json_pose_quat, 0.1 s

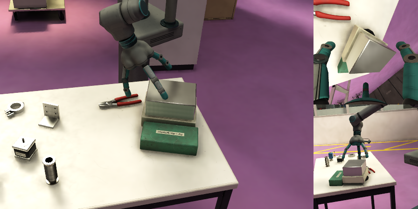R 330 542 157, -35 35 -87, -61 62 49, 184, tips 0 -106 179, 91 53 179, -91 53 179. Camera 1053 1355 935, -53 -57 -62, -77 64 7
{"arm": {"position": [0.330, 0.542, 0.157], "rotation": [0.097, 0.368, -0.894, -0.236], "gripper": 0.184, "thumb": [0.000, -0.106, 0.179], "index": [0.091, 0.053, 0.179], "middle": [-0.091, 0.053, 0.179]}}

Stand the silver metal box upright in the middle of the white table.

{"arm": {"position": [0.327, 0.545, 0.143], "rotation": [0.098, 0.369, -0.894, -0.235]}}
